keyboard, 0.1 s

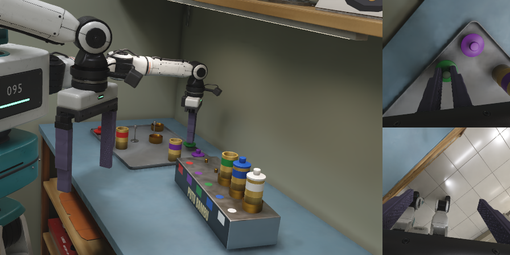R -164 376 879, 0 100 0, -38 0 -92, 128. L 52 586 1769, 0 100 0, -16 0 -99, 16. Base. Camera 637, 3 29 96, 100 -9 0

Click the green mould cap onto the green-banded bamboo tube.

L> d3 r14 s13 x16
